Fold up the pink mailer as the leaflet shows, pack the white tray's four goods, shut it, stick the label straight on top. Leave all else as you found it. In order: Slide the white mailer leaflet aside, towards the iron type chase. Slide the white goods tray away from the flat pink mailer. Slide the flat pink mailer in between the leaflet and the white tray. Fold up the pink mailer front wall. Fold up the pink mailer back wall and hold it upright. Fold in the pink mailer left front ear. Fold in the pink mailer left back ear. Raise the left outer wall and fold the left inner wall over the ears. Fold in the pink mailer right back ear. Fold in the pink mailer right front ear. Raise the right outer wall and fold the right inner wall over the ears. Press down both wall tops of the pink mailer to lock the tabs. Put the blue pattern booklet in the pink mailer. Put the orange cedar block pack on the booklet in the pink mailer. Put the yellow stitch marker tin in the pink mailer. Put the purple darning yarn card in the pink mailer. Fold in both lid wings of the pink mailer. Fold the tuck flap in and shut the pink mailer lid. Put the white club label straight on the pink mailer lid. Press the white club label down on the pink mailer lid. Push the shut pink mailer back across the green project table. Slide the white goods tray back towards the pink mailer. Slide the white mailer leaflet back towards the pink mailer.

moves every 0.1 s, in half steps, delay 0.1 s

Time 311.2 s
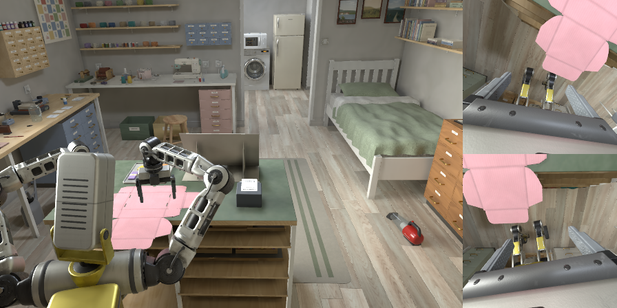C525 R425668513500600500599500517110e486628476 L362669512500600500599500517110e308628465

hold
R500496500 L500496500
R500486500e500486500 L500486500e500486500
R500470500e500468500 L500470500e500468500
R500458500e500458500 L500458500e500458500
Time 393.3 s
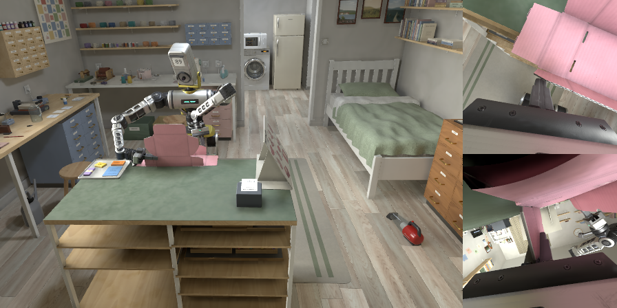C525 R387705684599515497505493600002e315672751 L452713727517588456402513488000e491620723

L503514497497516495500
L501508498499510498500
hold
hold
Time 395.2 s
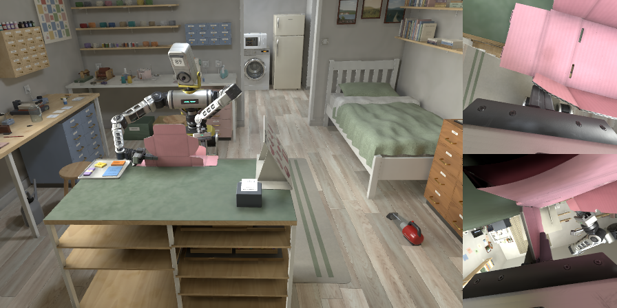C525 R387705684599515496505493600002e315672752 L452716718503593464400504502000e506620726

L482488462527508524500e568514523
L473488463527506524500
L461488468525506523500
L452490472525506523500
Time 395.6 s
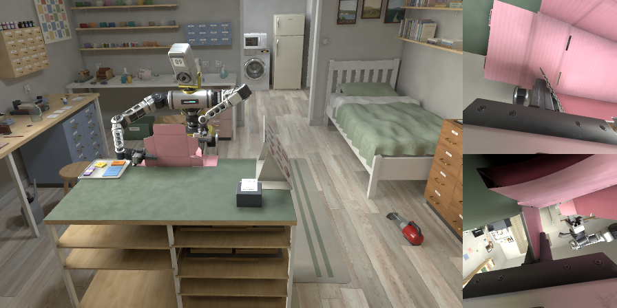C525 R387705684599515496505493600002e315672752 L446713711484597483401485506000e516623729

L434494484526504520500
L419498499523502515500
L423508522516500509500e445514472
L435516540510500503500e444502478
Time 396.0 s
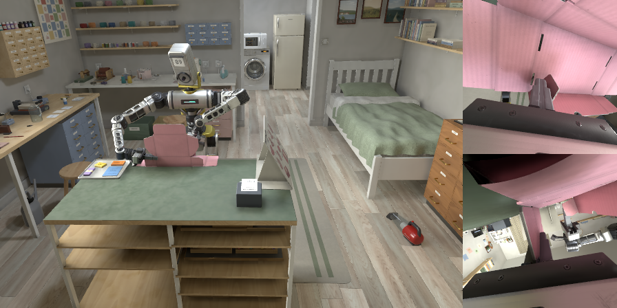C525 R387705684599515496505493600002e315672751 L431713710473596499404473504000e509629724

L455516542e456500486
L474514534
L490508520
L498504508
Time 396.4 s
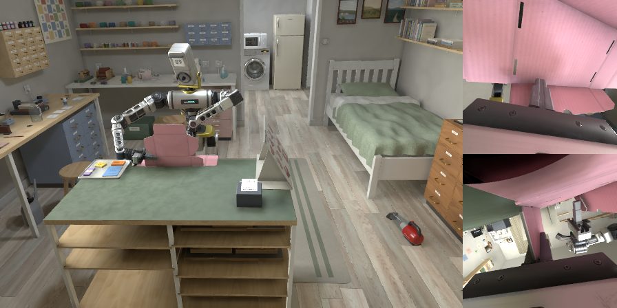C525 R387705684599515496505494600002e315672751 L424716718473596501404473504000e503629722

hold
L503500497
L508496486
L518492474
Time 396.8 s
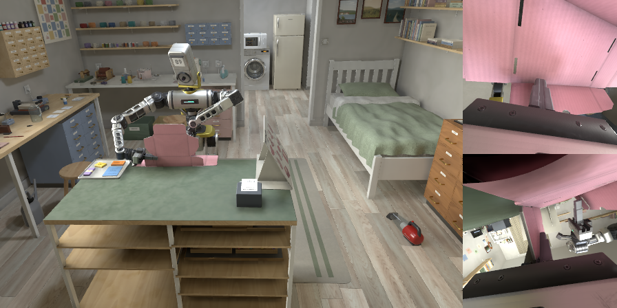C525 R387705684599515496505494600002e315672751 L425715717473596501404473504000e504629723

L532488461498500499500
L548484455496500499500
L562488465490500499500
L570494480488498499500
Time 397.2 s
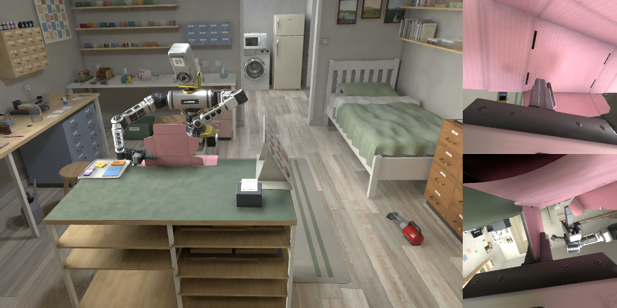C525 R387705684599515496505493600002e315672751 L435712709473596497404473505000e513628726

L564498487497494503500
L554500484508490510500
L544500477514486518500
L535498472519482522500
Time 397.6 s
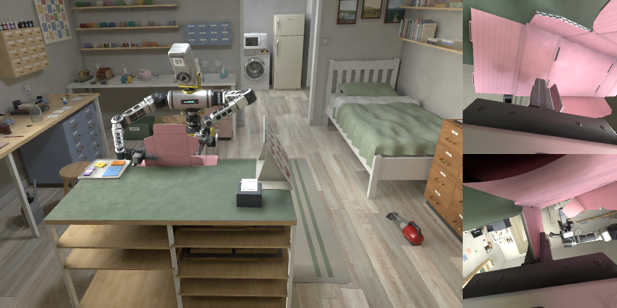C525 R387705684599515496505494600002e315672751 L447712705466594498406466497000e527632733

L531498471523482523500
L532496467522482525500
L530496459520482524500e523534515
L526496449520482524500e509530505
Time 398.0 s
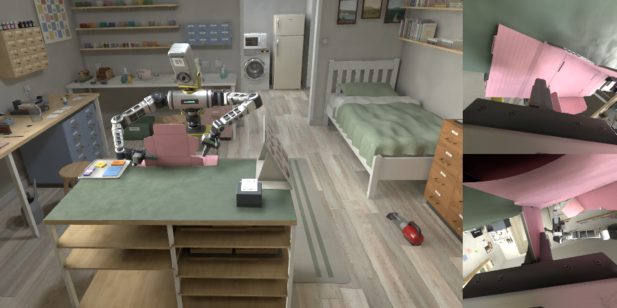C525 R387705684599515496505494600002e315672751 L454711698449586506415451478000e534640738

L522494444522482525500e502538499
L522494442520482524500e496540493
L518496441519484522500e487534488
L512496441517486519500e478530482
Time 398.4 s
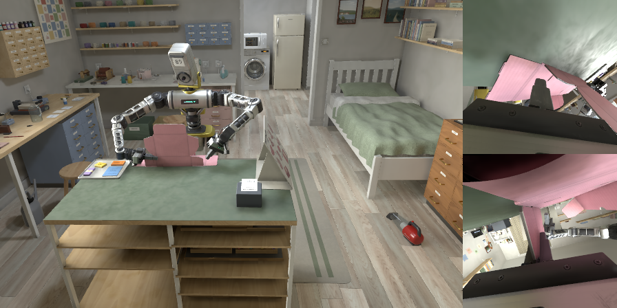C525 R387705684599515496505494600002e315672751 L459709685433574512429442459000e533648736

L495498445511492511500e464524471
L478498450505496505500e457510467
L464500473e467506476
L459502499498500499500e484498489
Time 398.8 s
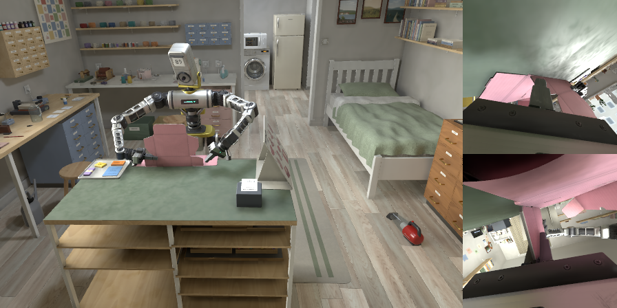C525 R387705684599516496505493600002e315672751 L455709676428569513435441453000e526651730

L466502520492502500500e504494501
L479500530485506500500e521492514
L491502539477510500500
L497502543473512501500
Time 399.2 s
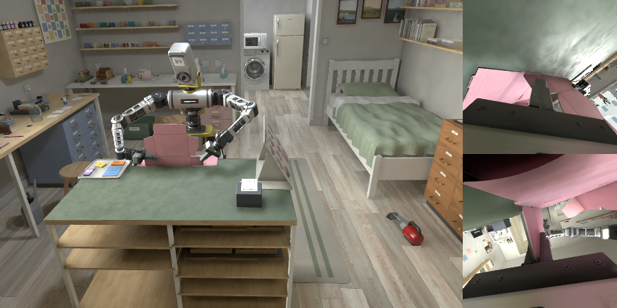C525 R387705684599516496505494600002e315672751 L450709682429570508433436463000e529650733

L495502542471514500500
L487504540468514502500
L478504535466514501500
L472504534467516499500
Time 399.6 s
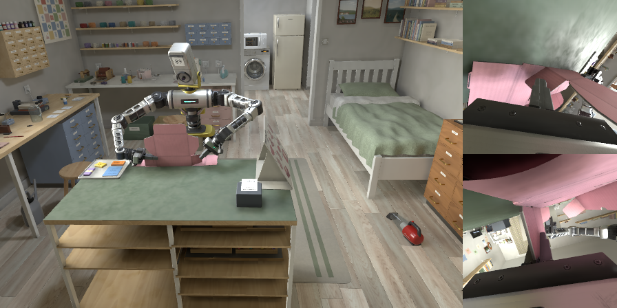C525 R387705684599516497504494600002e316672751 L448710690429570499431429486000e536649739

L465504528468516497500
L463504523468514495500
L456504515467514493500e480472482
L450504507467512491500
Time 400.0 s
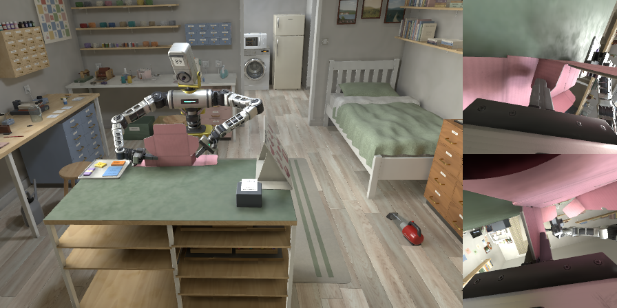C525 R387705684599516497504494600002e315672751 L439710696430571488428431512000e535646737

L449502496472504488500
L452502487477498487500
L453502481477498487500e443468466
L457502469471498492500e469520477
